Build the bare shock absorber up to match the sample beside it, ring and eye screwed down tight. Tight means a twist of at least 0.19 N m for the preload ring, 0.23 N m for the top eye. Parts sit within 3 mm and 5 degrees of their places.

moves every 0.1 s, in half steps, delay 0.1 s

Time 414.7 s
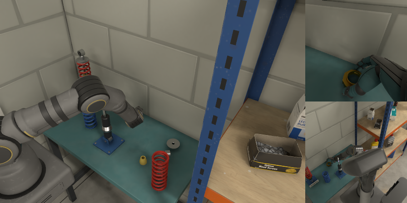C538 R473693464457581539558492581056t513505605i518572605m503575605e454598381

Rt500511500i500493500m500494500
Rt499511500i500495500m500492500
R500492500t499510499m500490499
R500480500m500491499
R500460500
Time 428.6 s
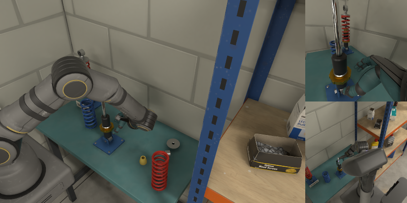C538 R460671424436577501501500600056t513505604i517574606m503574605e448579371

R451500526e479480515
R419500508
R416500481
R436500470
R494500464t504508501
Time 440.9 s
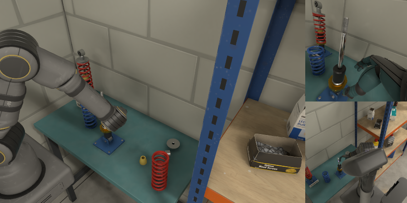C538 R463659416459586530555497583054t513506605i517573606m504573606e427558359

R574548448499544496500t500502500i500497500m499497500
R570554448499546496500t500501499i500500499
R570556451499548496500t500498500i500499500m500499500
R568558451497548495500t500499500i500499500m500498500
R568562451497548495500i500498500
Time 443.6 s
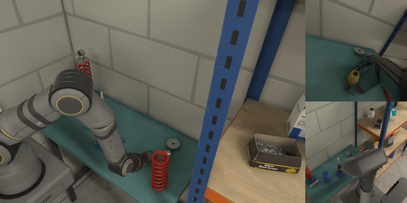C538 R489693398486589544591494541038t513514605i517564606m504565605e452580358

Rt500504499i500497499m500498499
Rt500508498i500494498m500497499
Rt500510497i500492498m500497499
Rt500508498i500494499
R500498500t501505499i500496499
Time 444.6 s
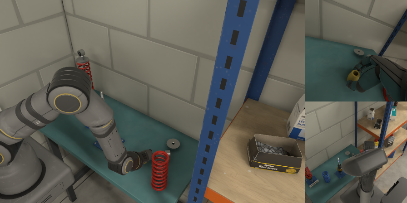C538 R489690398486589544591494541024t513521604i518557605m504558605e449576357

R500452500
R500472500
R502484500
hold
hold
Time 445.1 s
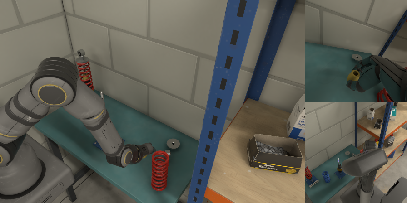C538 R489682398486589544591494541024t513521604i518557605m504558605e445571356

R500500500
hold
R500492500500498500500
R500478502500496500500
R495450505500490500500
R488420510500482500500
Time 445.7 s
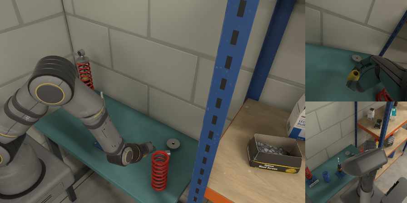C538 R489679398485589544590494543024t513521604i518557605m504558605e443569355

R479392515500474500500
R472376521500466500500
R465370526498460500500t499507498
R458370531498454500500t499508498i499495499
R451374534498452500500t500509498i499494499m500497499
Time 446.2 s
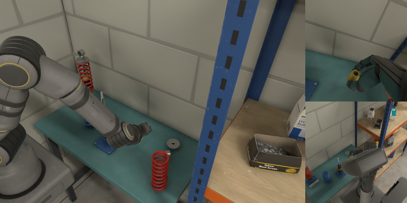C538 R483655403477589539578493562023t513521604i518557605m504558605e426557355

R445380537498450500500
R440384542498450500500t501509498m500496499
R433388545500450500500i500494499
R426394552500450500500
R419402557500452500500
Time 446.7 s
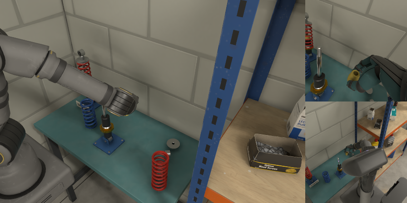C538 R470632410466590528553493585023t513521604i517556605m503558605e411552356

R412414561500456500500
R408432563500462500500
R415458556500470500500
R435486543500480500500
R461504527
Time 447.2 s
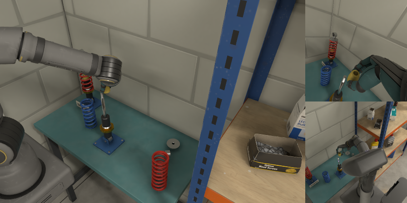C538 R453619422461590518529493595023t513521604i517556605m503558605e401551356

R483508513t500506499i500496499m500498499
R495504505502498502500
R500502502
hold
hold
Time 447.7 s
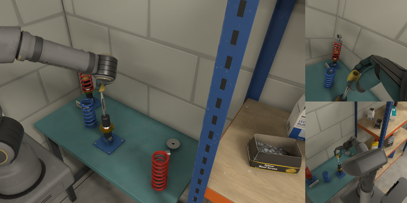C538 R450620423460590518527493596023t513521604i518556605m503558605e401551356

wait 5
R504506501502500502500
R504514501504500503500
R504524501
R502534500502500502500
R502550500
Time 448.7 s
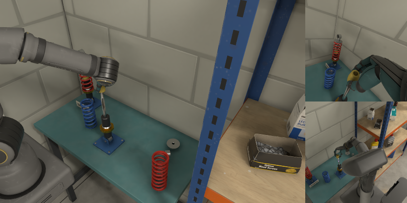C538 R451623423458589519527492596023t513521604i518556605m503558605e403551357

R502568500
R502584500
R502590500
R502594500
R502592500
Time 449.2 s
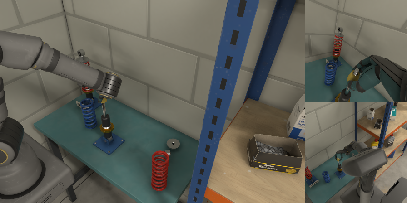C538 R451638424458589519527492596023t513521604i518556605m503558605e412553359

R502582500
R502566500
R502546500
R500530500
R502516500
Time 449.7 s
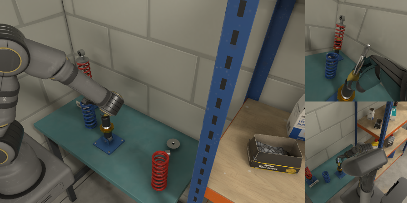C538 R451652424458589519527492596023t513521604i518556605m503558605e422556361

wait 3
Rt500505499i500497499
Rt500502500i500499500m500499500
Rt500499500i500501500m500501500
Rt500499500i500501500m500502500
R500500500t500498500i500502500m500502500
Rt500498500i500503500m500503500
Rt500494500i500507500m500506500
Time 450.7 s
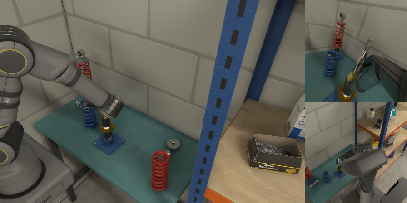C538 R451653424458589519527492596027t513519604i518558605m503559605e422556361

Ri500507500
Rt499496500
hold
R502498500
R507486497
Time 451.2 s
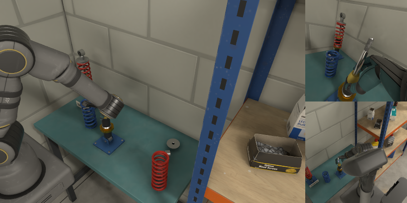C538 R451653424458589519527492596039t513514604i518565605m503565605e422556361

R515472495
R524450488
R535436484t500497500i500502500m500503501
R550432468497500495500t500492500i500508500m500508501
R566440451495500491500t500486500i500513500m500514500
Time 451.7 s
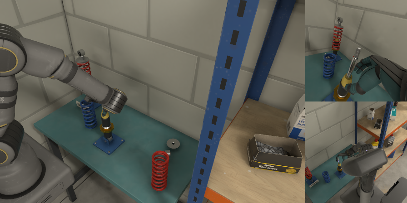C538 R456644421459589519527492596044t512511604i518568605m503568606e418555360

R582458429493500484500t500485500i500514500m500514500
R593476413489502480500
R601492402486502473500t500495500
R601502398485502471500
R601508398485502469500
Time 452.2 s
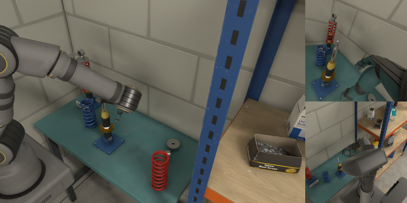C538 R474639404472595513527495596073t512496605i518582605m503582606e419555357

R599514398485500469500
R599518398485502469500e536514478
R598522398485500471500
R595526403486500473500
R587530410490500478500
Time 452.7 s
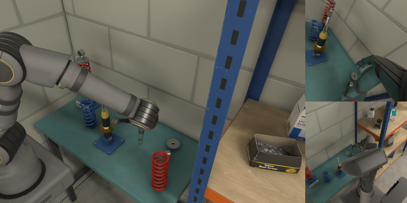C538 R495643383492600504527498596073t512497605i518582605m503582606e427558353

R567534431493500484500
R545532453494502489500
R522522478
R510512492
hold
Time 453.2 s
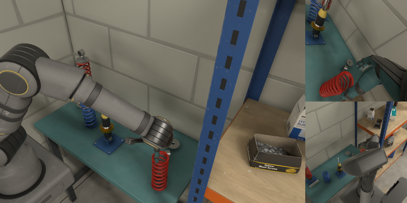C538 R505648373500600500527500596073t512497605i518582605m503582606e433562351

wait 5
R500498502
hold
hold
hold
R498512500
R498526500
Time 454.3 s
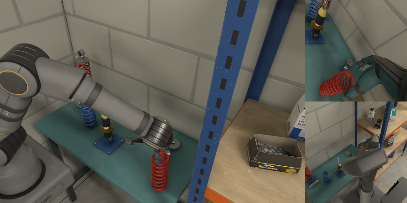C538 R505648373501600500528500596073t512497605i518582605m503582606e433562351

R498546500502498502500
R500558500
R500556500
R500544500500500500500
hold
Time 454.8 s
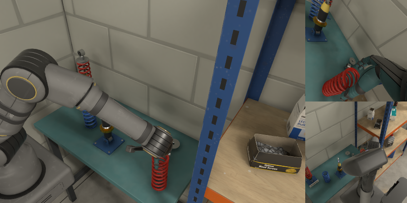C538 R504658373500600500527500596073t512497605i518582605m503582606e438565350

R500510502
hold
Rt500502500i500498500m500498500
R500500500t500508500i500492500m500492500
Rt500511500i500489500m500489500
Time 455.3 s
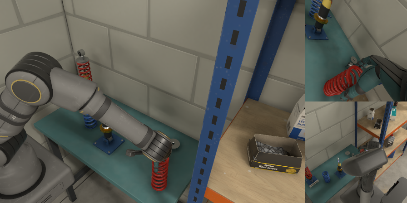C538 R504660373500600500527500596068t513499605i518579606m503579606e438565349

Rt500510500i500489500m500489500
Rt500510500i500489500m500488500
Rt500510500i500490500m500500499
Rt501506500i499497500m500498499
Rt501521497i499489498m500494498
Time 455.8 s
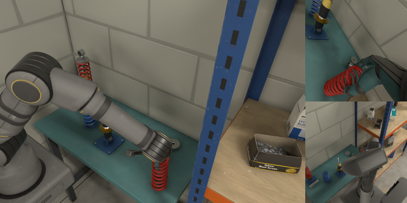C538 R504660373500600500527500596049t513508605i518569606m503571605e438565349

Rt503533492i499480495m501487497
Rt503535490i499476494m501486497
Rt503536489i499474493m501482496
Rt503534489i499473493m500483496
Rt502532489
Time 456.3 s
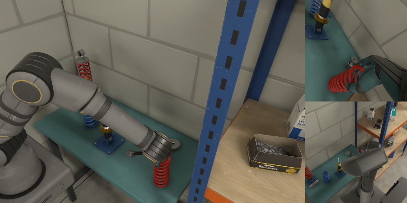C538 R504660373500600500527500596036t513515604i518563604m504565605e438566349

R500488502t503530490i500480495m500487497
R500476502t502523494i500486498m500491498
R500456500t502519496i499489499m501492498
R500442500t502516497i499492499
R500436500t502515497
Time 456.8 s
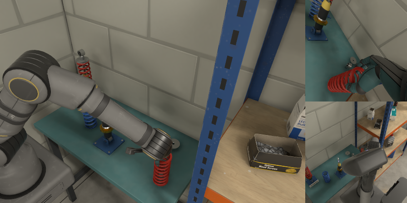C538 R504655373500600500527500596035t512515604i518561605m503566605e436564350

R500446502
R500464502t501517497
Rt501521495i499490498m500491497
Ri499490498m500490497
Rt501521495i499489498
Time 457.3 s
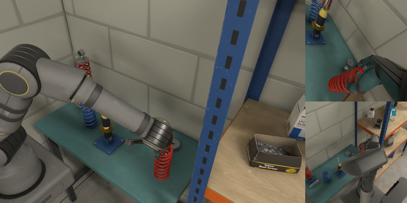C538 R504649373500600500527500596034t513516604i518560604m503565605e433562350

hold
hold
R500482502i499490498
R495466503500496498500
R488434512500490498500t501519496m501491498
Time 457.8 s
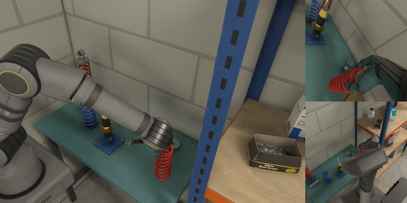C538 R504647373500600500527500596034t513516604i518560604m503565605e432561351

R478408520498486500500
R466388531498480500500t500518496i499492499
R457380537496476499500m500492498
R449380546496472499500t500516497
R442384551496470499500i500493499
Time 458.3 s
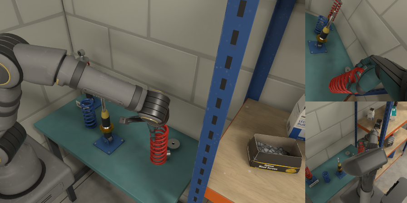C538 R497627379501600498513502599034t513516604i518560605m503565605e422556353

R437388556496466499500t500515497
R433392559496466499500i500494499m501493498
R428398564496464499500t500514497
R425404568496464499500
R420412571496464499500
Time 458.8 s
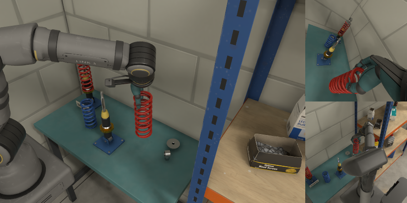C538 R484606391502600496489505599034t513516604i518560605m503565605e412552355

R416418574496464499500t500515497i499493499m500492498
R411424578496464499500
R409430579496466497500
R406438581496468497500
R406448583496470497500
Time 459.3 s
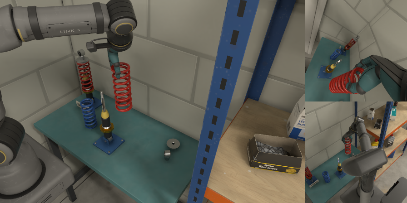C538 R466591406505600493466508594034t512516604i518560605m503565605e404551356

R404462584498474500500
R409474579498478500500
R428492562500484500500
R452504542
R476508522
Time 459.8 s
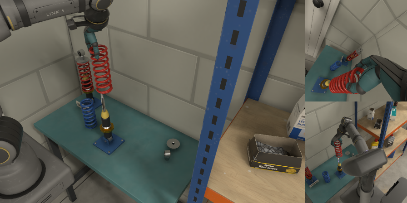C538 R449587421506599492452510587034t512516604i518560605m503565605e400551357

hold
hold
hold
hold
hold
hold
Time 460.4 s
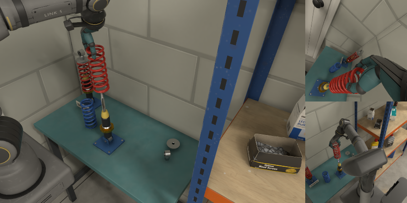C538 R448588422506600493452509587034t512516604i518560605m503565605e399551357

R504498499
hold
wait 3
R498502500
R498510498498500502500
R498518498
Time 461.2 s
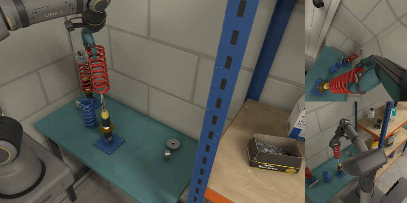C538 R448588422506600492452510587034t512516604i518560605m503565605e399551357

R498528498
R500544500
R500560500
R502576500
R502586500
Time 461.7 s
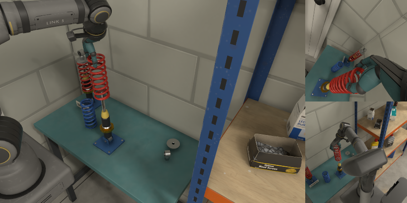C538 R448599421505599491452510587034t512516604i518560605m503565605e399551357

R500590500
R500592500
R500592500
R500592500
R500592498
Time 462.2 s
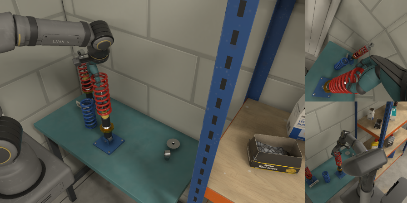C538 R448618422505599491452510587034t512516604i518560605m503565605e401551357

R500588498m501491497
R502576498
R502558500
R500540500
R500524500
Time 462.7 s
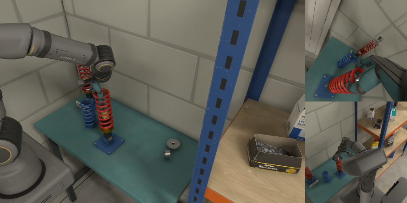C538 R448633421505599491452510587034t512516604i518560605m503564605e405552359

R500512500
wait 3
R500500500t500508499i500497500m500496499
Rt500499500i500499500m500499500
Ri500501500m500501500
Rt500499500i500502500m500501500
Rt500499500i500503500m500502500
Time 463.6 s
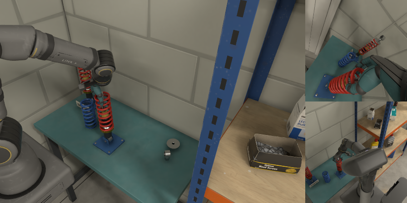C538 R448635421506599492452510587037t512514604i518561605m503566605e406552360

Rt500498500i500504500m500503500
Rt500491500i500512500m500510500
Rt501485500i500517500m501517499
Rt501488500m501518499
Ri500508500m501507499
Rm500499500
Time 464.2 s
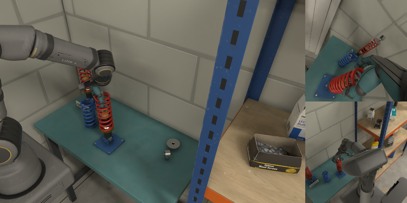C538 R448635421506599492452510587067t513501604i518579605m504583605e406552360

hold
R502492500
R500480502
R499458504
R499438506
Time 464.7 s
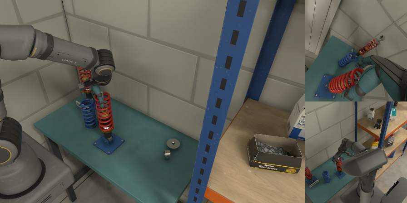C538 R448634422506599492452510587068t513500604i518580605m503580605e405552359

R509428506t500496500i500503500m500503500
R530430505
R560452503502504502500
R593486500502506502500
R616522498504508503500
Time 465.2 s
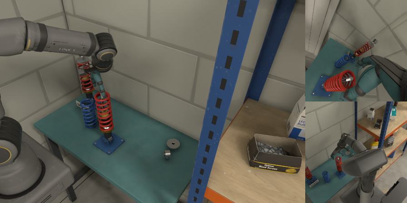C538 R453621423505600492453510588075t513496604i518583605m503583605e407552360

R627552496504510501500e606532519
R625570496504510501500
R619580495504512501500
R614586496504512501500
R610592497504512501500
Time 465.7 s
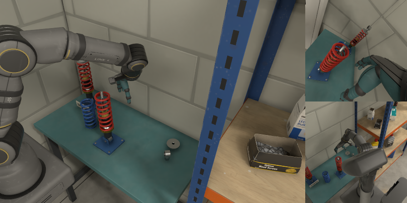C538 R477632422503600494459507591075t513496604i518583605m503583605e429560363

R606596497504512501500
R604600496506512501500
R602602496506514501500
R598604495506514501500
R596606497504512499500
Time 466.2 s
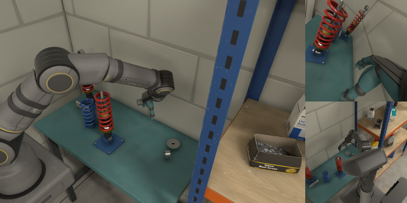C538 R498652421501600497467503594075t513496604i518583605m503583605e447576366

R594608496504512499500
R588610497504510499500
R582608498504508501500
R565596499502506500500
R547574500
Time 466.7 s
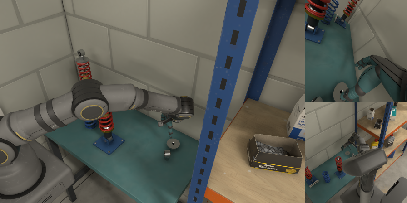C538 R516674421500600500473500596075t513496604i518583605m503583605e459603370

R526548501500504498500
R512524500
hold
hold
hold
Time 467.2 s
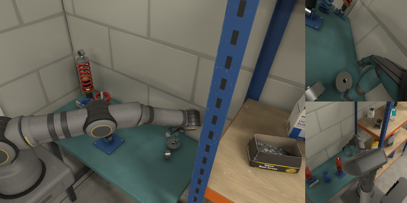C538 R521682421500600500475500597075t513496604i518583605m503583605e460612371

hold
hold
hold
R498498502
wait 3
R500500500
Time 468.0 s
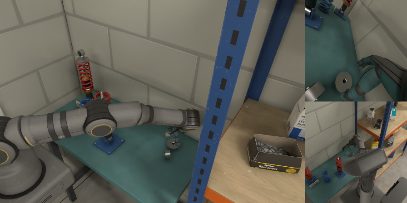C538 R521682421500600500475500597075t513496604i518583605m503583605e460611371

hold
R500502500
R500512500
R500526500
R500544500
R500556500
R500556500
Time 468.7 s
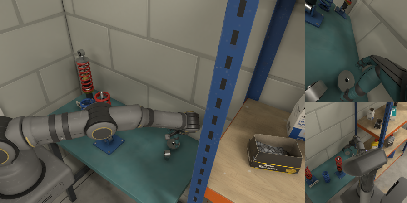C538 R521688421500600500475500597075t513496604i518583605m503583605e460617371

R500544500
R500526500
hold
hold
Rt500505500i500496500m500496500
